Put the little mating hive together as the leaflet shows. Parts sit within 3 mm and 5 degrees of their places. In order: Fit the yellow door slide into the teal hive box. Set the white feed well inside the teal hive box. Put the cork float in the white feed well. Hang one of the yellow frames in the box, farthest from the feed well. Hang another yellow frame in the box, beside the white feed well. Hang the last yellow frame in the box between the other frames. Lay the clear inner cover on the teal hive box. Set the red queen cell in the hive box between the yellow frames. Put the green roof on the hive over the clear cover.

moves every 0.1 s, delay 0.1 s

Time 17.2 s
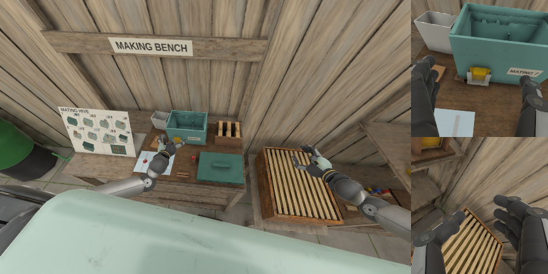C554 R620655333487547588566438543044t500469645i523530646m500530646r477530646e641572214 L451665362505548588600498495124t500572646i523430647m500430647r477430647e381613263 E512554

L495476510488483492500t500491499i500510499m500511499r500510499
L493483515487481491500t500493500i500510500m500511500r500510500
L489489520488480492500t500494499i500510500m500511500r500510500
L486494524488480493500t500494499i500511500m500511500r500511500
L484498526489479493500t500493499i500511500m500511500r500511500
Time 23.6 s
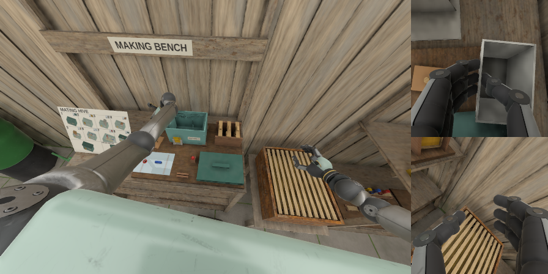C554 R620655332487547588566438543044t500469645i523530646m500530646r477530646e641571213 L421675407451586511523501597000t500508644i523494646m500493646r477493646e439605315 E512554

L499486499501500500500
L499476498503500500500
L499469497505500500500
L498459498507500499500
L498452498508500499500
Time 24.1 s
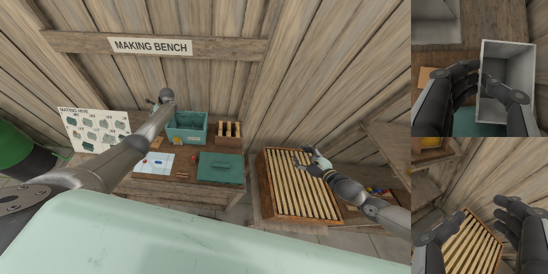C554 R620655332487547588566438543044t500469645i523530646m500530646r477530646e641571213 L421663407451586516523496597000t500508644i523494646m500493646r477493646e434608313 E512554

L499448498507502499500
L499447498506505499500
L499453498504510499500
L499460498502516499500
L500467497500518499500
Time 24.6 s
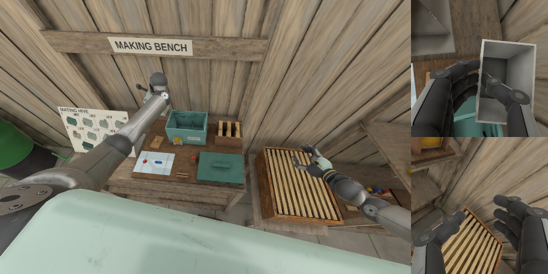C554 R620655332487547588566438543044t500469645i523530646m500530646r477530646e641571213 L422637407456585530534484593000t500508644i523494646m500493646r477493646e419606311 E512554

L502472497500518500500
L507475497500519501500
L513482495500518501500
L520489494500519502500
L525495492500519502500
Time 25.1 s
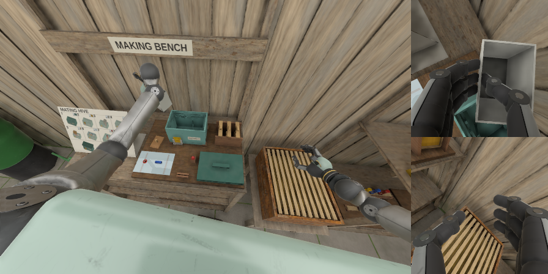C554 R620655332487547588566438543044t500469645i523530646m500530646r477530646e641571213 L426625406469584544564485575000t500508644i523494646m500493646r477493646e415609307 E512554

L528497492499518502500
L530498492499518502500
L530499492499518503500
L530500491499518503500
L529500491499518503500
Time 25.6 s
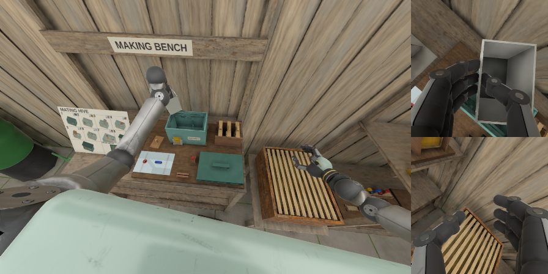C554 R620655332487547588566438543044t500469645i523530646m500530646r477530646e641571213 L442624402481584551586490549000t500508644i523494646m500493646r477493646e420615303 E512554

L529500492499518503500
L530499492499519503500
L529500492499518503500
L529502492499518503500
L527505493499518503500
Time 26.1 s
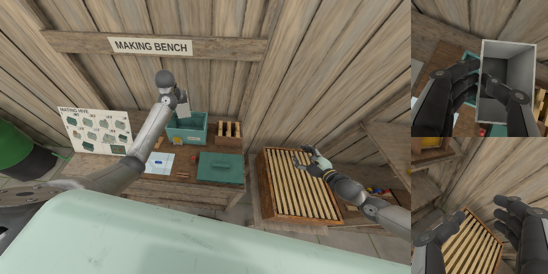C554 R620655332487547588566438543044t500469645i523530646m500530646r477530646e641571213 L459624398494584554598496517000t500508644i523494646m500493646r477493646e429621299 E512554

L527510493498517503500
L525514493498514502500
L522515494498509501500
L518515495498504500500
L512512496498501500500
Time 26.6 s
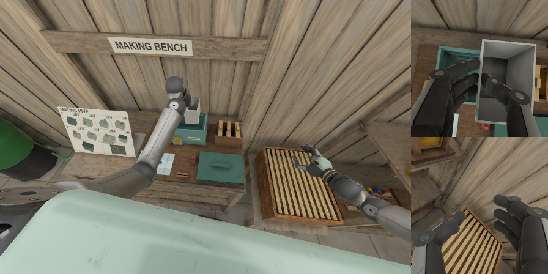C554 R620655332487547588566438543044t500469645i523530646m500530646r477530646e641571213 L473631395504586551600501492000t500508644i523494646m500493646r477493646e440625295 E512554

L506507497
L502502498
L500500498
hold
hold
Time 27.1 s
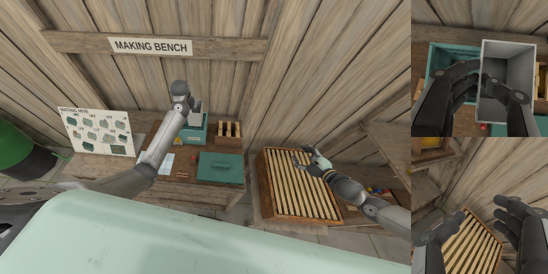C554 R620655332487547588566438543044t500469645i523530646m500530646r477530646e641571213 L477634394504587550600501492000t500508644i523494646m500493646r477493646e441625294 E512554

L499504500500501500500
L499510501t500474484m500515493r500516492
L499513500
L499513500
L499513499
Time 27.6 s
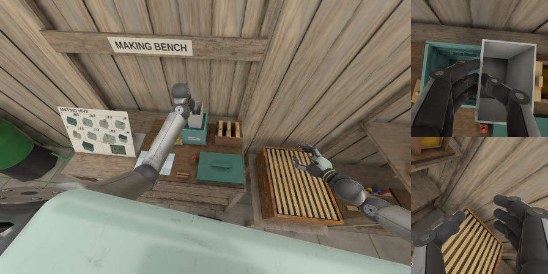C554 R620655332487547588566438543044t500469645i523530646m500530646r477530646e641571213 L477639395504587550600501491000t500508644i523494646m500493646r477493646e442626292 E512554

L499512498
L500509498
L502507499
L502508499
L501510499
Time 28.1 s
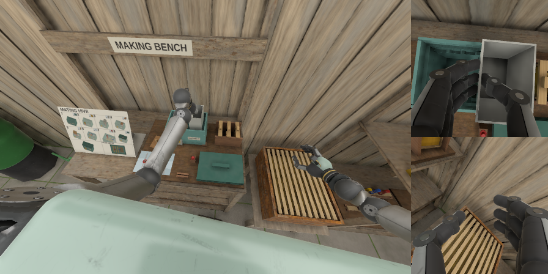C554 R620655332487547588566438543044t500469645i523530646m500530646r477530646e641571213 L478645395504587550600501491000t500508644i523494646m500493646r477493646e444628290 E512554

L499512499
L498515499
L498520499
L499525498
L499527498e505504489
